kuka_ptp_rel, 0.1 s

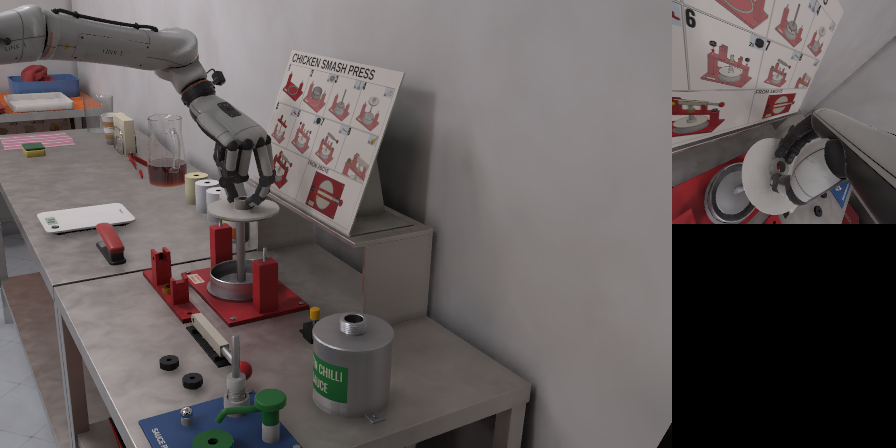R joints -22 22 78 -65 91 61, 686 120 220, 0 0 -100, 54 -84 0, 27, tips 21 43 176, 33 90 178, 9 90 178, -14 61 79, -31 60 72. Torso joints 409. Base. Camera 186 -1100 615, 47 82 -33, 87 -49 2

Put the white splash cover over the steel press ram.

PTP_REL {A1 -0.83, A2 0.96, A3 -1.01, A4 -0.69, A5 1.28, A6 0.52}
GRIP(11.8)
